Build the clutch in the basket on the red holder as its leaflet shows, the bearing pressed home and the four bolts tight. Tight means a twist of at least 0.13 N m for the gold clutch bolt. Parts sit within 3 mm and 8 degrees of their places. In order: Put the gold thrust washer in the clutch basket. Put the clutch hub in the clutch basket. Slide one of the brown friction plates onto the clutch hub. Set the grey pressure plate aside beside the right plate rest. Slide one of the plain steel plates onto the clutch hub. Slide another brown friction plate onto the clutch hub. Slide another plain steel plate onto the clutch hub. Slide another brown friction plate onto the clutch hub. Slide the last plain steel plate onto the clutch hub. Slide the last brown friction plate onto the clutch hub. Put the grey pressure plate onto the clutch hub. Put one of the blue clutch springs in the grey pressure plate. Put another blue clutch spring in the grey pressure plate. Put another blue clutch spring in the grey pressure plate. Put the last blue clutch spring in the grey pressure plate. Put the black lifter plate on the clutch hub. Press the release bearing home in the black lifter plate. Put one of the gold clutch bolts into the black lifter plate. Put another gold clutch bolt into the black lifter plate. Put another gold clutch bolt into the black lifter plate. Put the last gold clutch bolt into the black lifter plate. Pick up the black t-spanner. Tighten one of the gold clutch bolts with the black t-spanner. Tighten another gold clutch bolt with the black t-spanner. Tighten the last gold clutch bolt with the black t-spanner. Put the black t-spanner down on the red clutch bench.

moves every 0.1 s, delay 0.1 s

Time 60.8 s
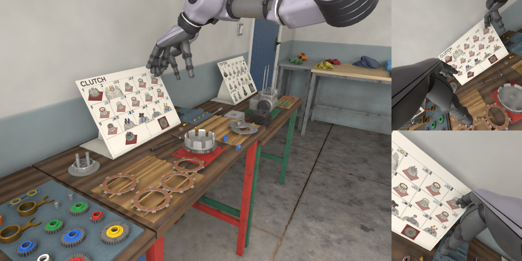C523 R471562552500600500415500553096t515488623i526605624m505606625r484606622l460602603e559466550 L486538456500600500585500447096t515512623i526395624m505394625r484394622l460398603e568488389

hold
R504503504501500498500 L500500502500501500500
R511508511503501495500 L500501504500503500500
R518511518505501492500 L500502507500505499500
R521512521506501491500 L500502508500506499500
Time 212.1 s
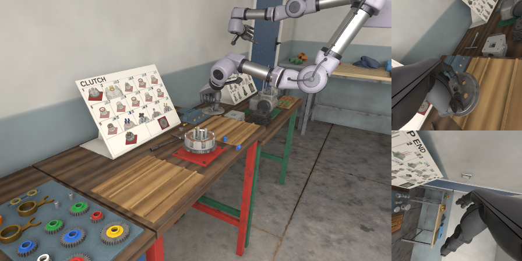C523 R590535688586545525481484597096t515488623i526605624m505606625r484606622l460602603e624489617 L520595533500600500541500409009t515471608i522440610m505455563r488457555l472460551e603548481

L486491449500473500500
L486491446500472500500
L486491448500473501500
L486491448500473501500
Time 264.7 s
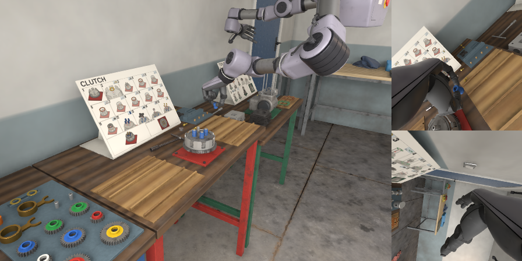C523 R593536706589545510497484599096t515488623i526605624m505606625r484606622l460602603e615490633 L523584512500600500575500433004t515468608i522443610m505455562r488457555l472460551e583519431

hold
hold
hold
hold
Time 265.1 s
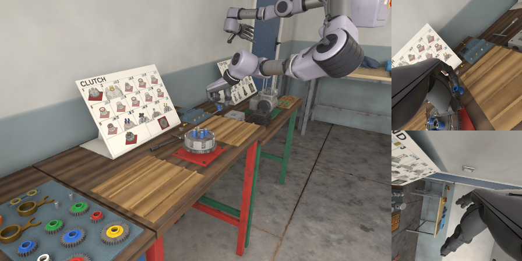C523 R591535705589545512495483598096t515488623i526605624m505606625r484606622l460602603e615489629 L525584509499600500576501435004t515468608i522443610m505455562r488457555l472460551e590519427

hold
hold
L496500495499493501500
L492500490499485502500
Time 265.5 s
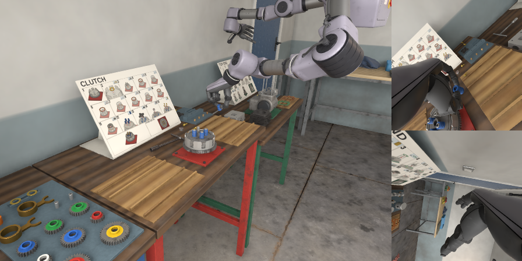C523 R591535704589545512495484599096t515488623i526605624m505606625r484606622l460602603e614489629 L525584508499600500577500436004t515468608i522443610m505455562r488457555l472460551e590519427

L488501486498479503500
L486501483497475504500
L485501482496472504500
L485501482496472504500
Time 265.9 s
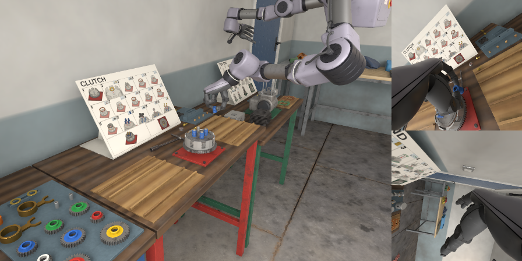C523 R591535704589545512495484599096t515488623i526605624m505606625r484606622l460602603e615489629 L519584502496600496593503464004t515468608i522443610m505455562r488457555l472460551e594525430

L484501482495473504500
L484501482495473503500
L484501482495472502500
L484502482494472502500
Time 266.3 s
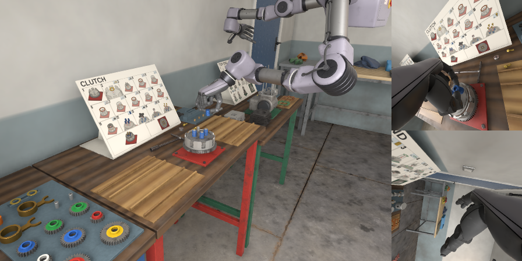C523 R591535704589545512495484598096t515488623i526605624m505606625r484606622l460602603e615489629 L512585494495599488600506504004t515468608i522443610m505455562r488457555l472460551e598535440

L483504482494473501500
L485507484495475500500
L489513488496482500500
L495518494497490500500
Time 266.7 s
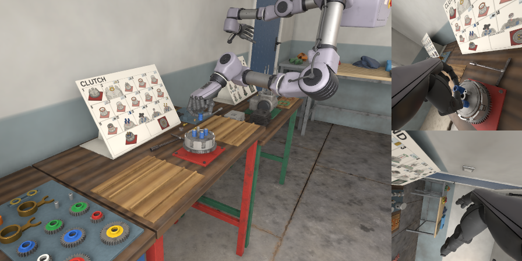C523 R591535704589545512495484598096t515488623i526605624m505606625r484606622l460602603e615489629 L506587486500598480591508541004t515468608i522443610m505455562r488457555l472460551e593543452

L499514498
hold
hold
hold
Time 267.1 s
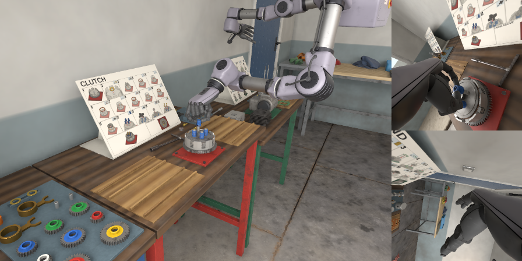C523 R591535704589545512495484599096t515488623i526605624m505606625r484606622l460602603e615489629 L505592485501598478589509545004t515468608i522443610m505455562r488457555l472460551e593546458

hold
Li499509495
hold
L499500500
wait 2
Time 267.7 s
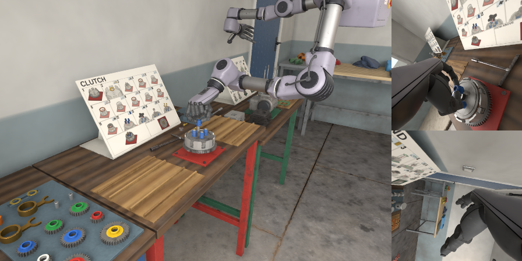C523 R591535704589545512495484599096t515488623i526605624m505606625r484606622l460602603e615489629 L505592485501598478589509545004t515468608i522443610m505455562r488457555l472460551e593546458

hold
hold
L499500500499500500500
L499502499498499499500
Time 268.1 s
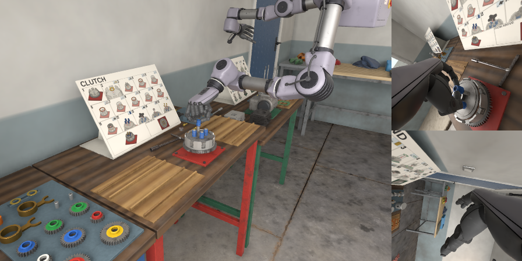C523 R591535704589545512495484599096t515488623i526605624m505606625r484606622l460602603e615489629 L505591485501598478589509545004t515468608i522443609m505455562r488457555l472460551e593546458

L500504499498499499500
L500505500499500500500
L501506500
L500506500
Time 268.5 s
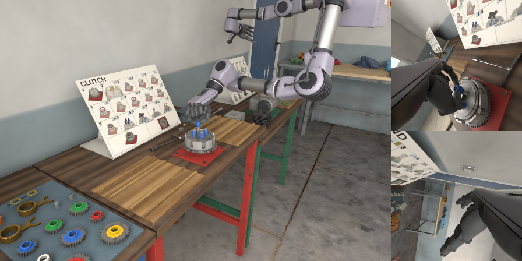C523 R591535704589545512495484599096t515488623i526605624m505606625r484606622l460602603e615489629 L505593485502597476588510546004t515468608i522443610m505455562r488457555l472460551e593547460

L501507500
L501508500
L502509500
L501499500
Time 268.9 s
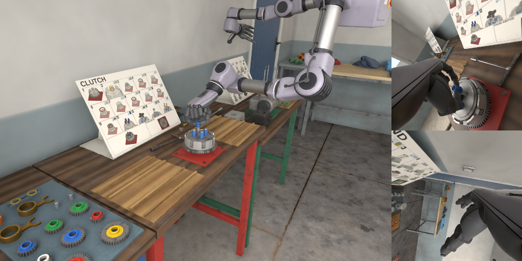C523 R591535704589545512495484599096t515488623i526605624m505606625r484606622l460602603e615489629 L504594485501597476588510546004t514468608i522443609m505455562r488457555l472460551e593547460

hold
hold
hold
hold
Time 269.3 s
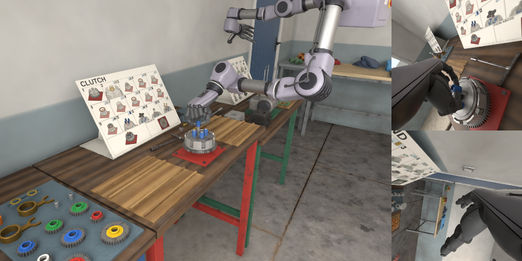C523 R591535704589545512495484599096t515488623i526605624m505606625r484606622l460602603e615490629 L505594485502597476588510546004t514468608i522444609m505455562r488457555l472460551e593547460

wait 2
L501500500502500502500
L501500500503500503500
L501502499
L500504500
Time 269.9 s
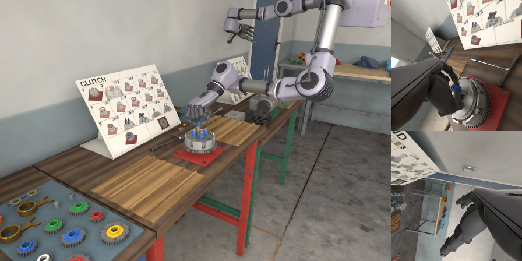C523 R591535704589545512495484599096t515488623i526605624m505606625r484606622l460602603e615489629 L505594485500598478588511546004t514468608i522444609m505455562r488457555l472460551e594547459

L499505501
L500506500
L500506500
L500506500
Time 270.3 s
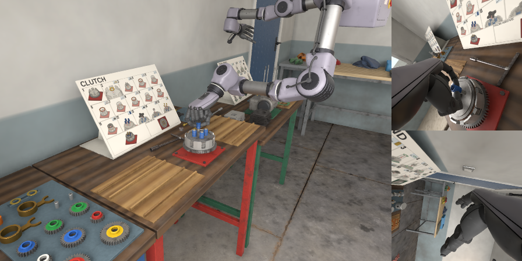C523 R591535704589545512495484599096t515488623i526605624m505606625r484606622l460602603e615489629 L505596485499598479588511546004t514468608i522444609m505455562r488457555l472460551e595547459

L500505500
L500505500
L500506500t503491497
L500506500
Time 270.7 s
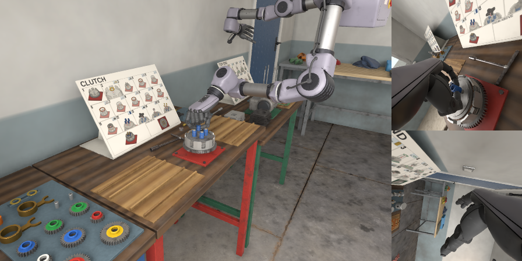C523 R591535704589545512495484599096t515488623i526605624m505606625r484606622l460602603e615489629 L505599485499598479588511546004t514468608i522444609m505455562r488457555l472460551e595547460

L500505500
L500505500
hold
hold
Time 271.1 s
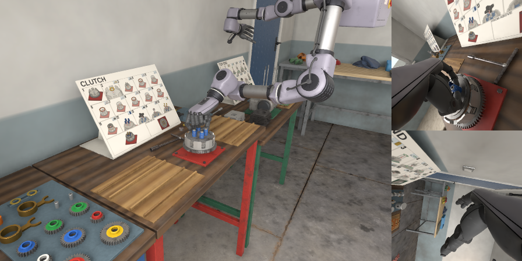C523 R591535704589545512495484599096t515488623i526605624m505606625r484606622l460602603e615489629 L505601485499598479588511546004t515468608i522444609m505455562r488457555l472460551e595548461

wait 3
L501500499
hold
hold
L500501500
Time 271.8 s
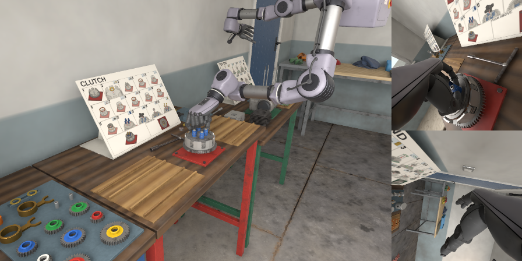C523 R591535704589545512495484599096t515488623i526605624m505606625r484606622l460602603e615489629 L505601485499598479588511546004t515468608i522444609m505455562r488457555l472460551e596548461

hold
Lt502494498i500505497
Lt500499500i500501500
Lt500501500i500499500
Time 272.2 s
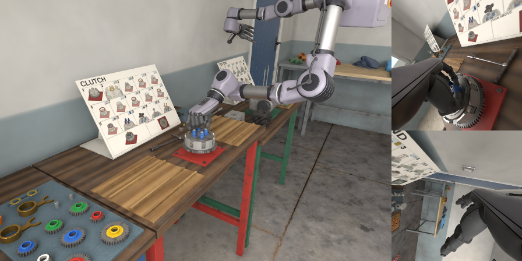C523 R591535704589545512495484599096t515488623i526605624m505606625r484606622l460602603e615489629 L505601485499598479588511546004t515468608i522443609m505455562r488457555l472460551e596548461

hold
Lt500501500i500499500
Lt500501500i500499500
Lt500504500i500496500
Lt501506500i501492500m500501504r500502504l500501503
Lt501504500i501494500r500503506l501502505
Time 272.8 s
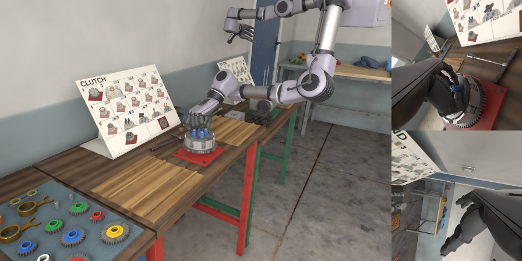C523 R591535704589545512495484599096t515488623i526605624m505606625r484606622l460602603e615489629 L505601485499598479588511546010t515472609i522440610m505455562r488457555l472460551e596548461

Lt501500500m500501509r500502508l501502506
Lt500498500l500501505
Lm500500508r500500504
Lm500500504l500500502
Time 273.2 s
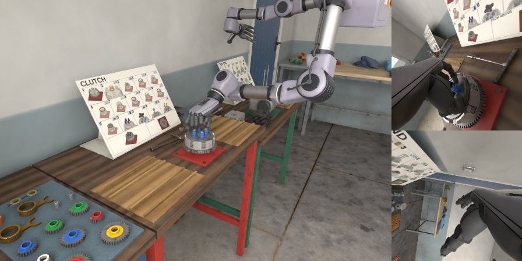C523 R591535704589545512495484599096t515488623i526605624m505606625r484606622l460602603e615489629 L505601485499598479588511546013t516473608i523435610m505457572r489460564l473462558e596548461

Lr500500502
Lm500499501
L500497500
L500489500
L500481500t500502500i500497500
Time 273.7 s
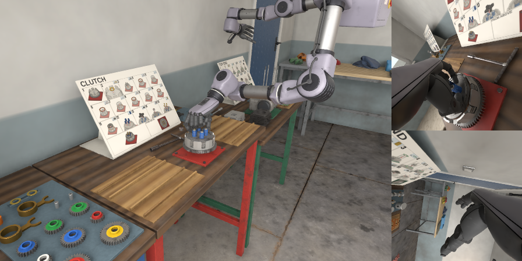C523 R591535704589545512495484599096t515488623i526605624m505606625r484606622l460602603e615489629 L505601485499598479588511546013t516473608i523435610m505456575r489460566l473462559e596548461

L500475500t500506500i501494500
L500474500
L500475500
L500481500
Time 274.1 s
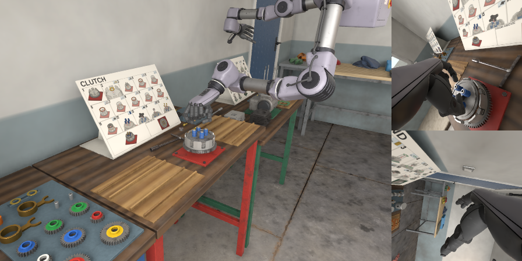C523 R591535704589545512495484599096t515488623i526605624m505606625r484606622l460602603e615489629 L505591485499598479588511546020t516477608i523430610m505456575r489460566l473462559e594546457

L500490500
L500497500
hold
hold
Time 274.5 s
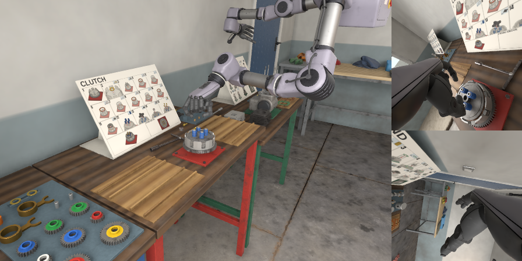C523 R591535704589545512495484599096t515488623i526605624m505606625r484606622l460602603e615489629 L505586485499598479588511546021t516478608i523429610m505456575r489460566l473462559e592544455

B502500500
B512502500
B526504501
B536506502
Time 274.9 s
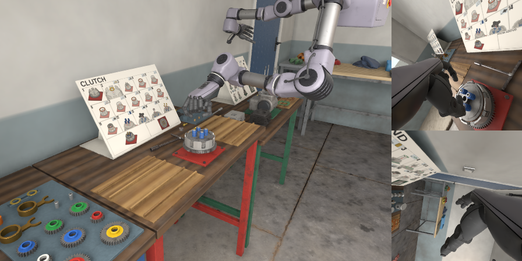C523 R589536706589544512495484599096t515488623i526605624m505606625r484606622l460602603e613489630 L503586486499598479588511546021t516479608i523429610m505456575r489460566l473462559e590544456

B534505501
B521503500
hold
hold
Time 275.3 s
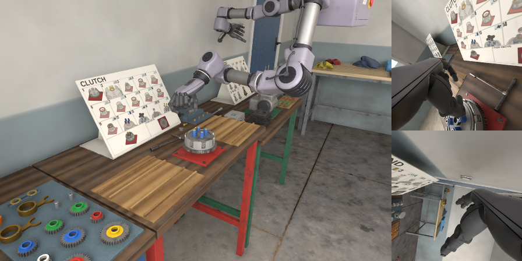C523 R577535713589545512495483598096t515488623i526605624m505606625r484606622l460602603e601489637 L491586493499598479588511546022t516479608i523429610m505456575r489460566l473462559e579544463

hold
hold
hold
hold
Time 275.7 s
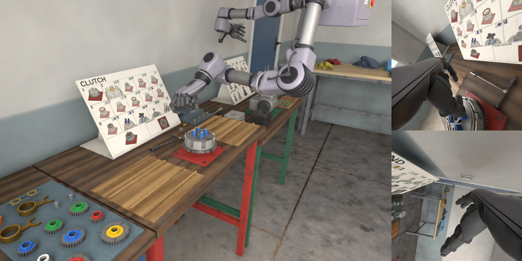C523 R578535712589545512495484598096t515488623i526605624m505606625r484606622l460602603e602489637 L493586492499598479588511546022t516479608i523429610m505456575r489460566l473462559e580544462

L500501511501506500500
L501501524502513500500
L502502536503519499500
L502503542504523499500
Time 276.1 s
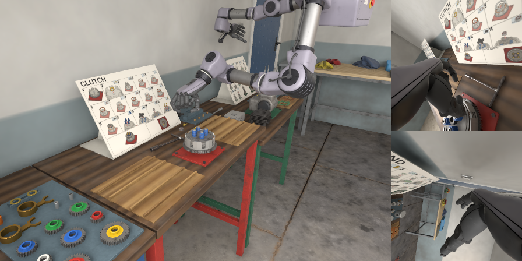C523 R578535712589545512495484598096t515488623i526605624m505606625r484606622l460602603e602489637 L493586499497598481593510535022t516479608i523429610m505456575r489460566l473462559e581546465

L501503546504525499500
L501503548504526499500
L501503548504526498500
L501503547504526498500
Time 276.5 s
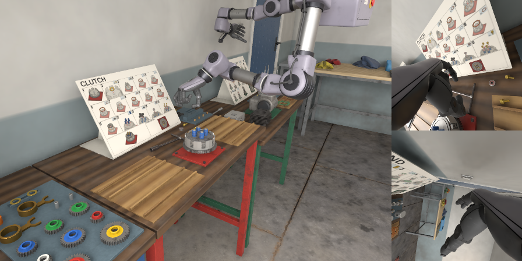C523 R578535712589545512495484598096t515488623i526605624m505606625r484606622l460602603e602489637 L493588519493599487600507498022t516479608i523429610m505456575r489460566l473462559e586550475

L501504548504527498500
L501504548504527497500
L500503549503527496500
L499503549503526496500
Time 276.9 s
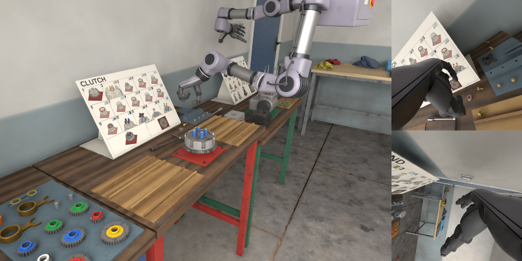C523 R578535712589545512495484598096t515488623i526605624m505606625r484606622l460602603e602490637 L494589540493600495592504460022t516479608i523429610m505456575r489460566l473462559e586553485

L497507550503526496500
L494511549502524497500
L487518545502520497500
L481526541502516497500
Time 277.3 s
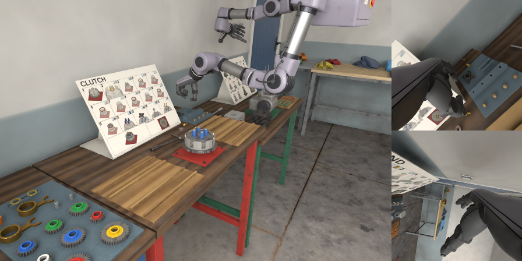C523 R578535712589545512495484598096t515488623i526605624m505606625r484606622l460602603e602489637 L492593561497600499571501430022t516479608i523429610m505456575r489460566l473462559e579554500

L476531532501510498500
L475532524
L480526515
L486518508500500501500
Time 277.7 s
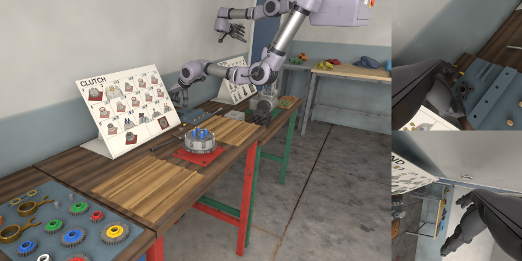C523 R578535712589545512494483598096t515488623i526605624m505606625r484606622l460602603e602489637 L482606574500600500562500422022t516479608i523429610m505456575r489460566l473462559e567550514

L492510503
hold
L500501500
hold
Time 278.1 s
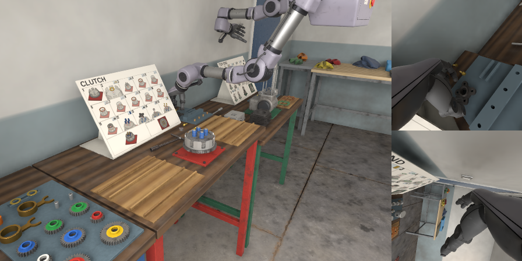C523 R578535712589545512495484598096t515488623i526605624m505606625r484606622l460602603e602489637 L479609576499600500562500421022t516479608i523429610m505456575r489460566l473462559e563547518

L500501500
L500507501
L500514501500500499500
L500515501
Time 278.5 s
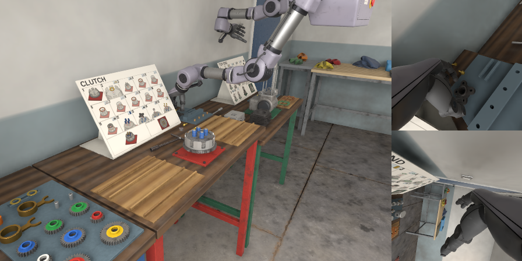C523 R578535712589545512495484598096t515488623i526605624m505606625r484606622l460602603e602489637 L479612576500600500562500421022t516479608i523429610m505456575r489460566l473462559e563547519

L500512500
L500508500
L500505500
hold
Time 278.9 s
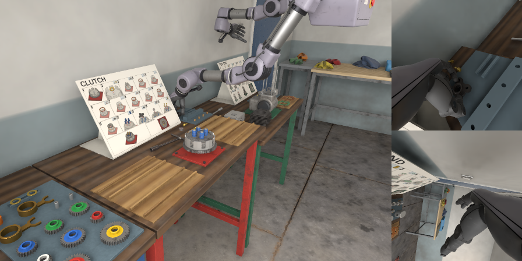C523 R578535712589545512495484598096t515488623i526605624m505606625r484606622l460602603e602489637 L479616576500600500562500421022t516479608i523429610m505456575r489460566l473462559e562546520

hold
Lt500498500i500502500
Lt500495500i500505500
hold
Li500505500
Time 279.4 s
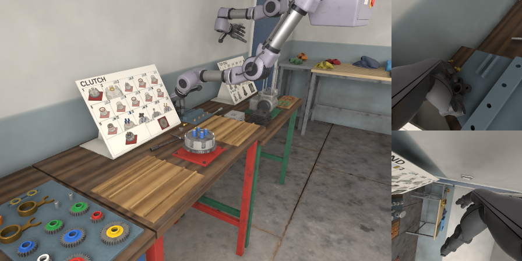C523 R578535712589545512495484598096t515488623i526605624m505606625r484606622l460602603e602489637 L479617576500600500562500421017t516476608i523432610m505456575r489460566l473462559e561546520

Li500505500
Lt500499500i500505500
Lt500502500i500501500
Lt500499499i500502498m500500499r500500499
